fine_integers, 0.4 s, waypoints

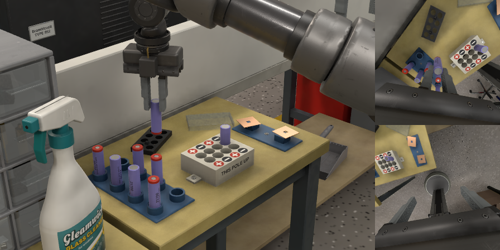R 376 -88 309, 0 0 -100, 0 -100 0, 110. L 593 278 155, 1 0 -100, -82 -57 -1, 21. Camera -281 972 681, 66 -59 -46, -67 -74 -2
37632,-8779,30934,-31414,-1,19,11000,59315,27845,15470,-27808,14499,-54,2089

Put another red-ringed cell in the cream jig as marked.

37632,-8785,30937,-31410,15,8,11000,49431,14652,14750,-29343,11341,-1,1598
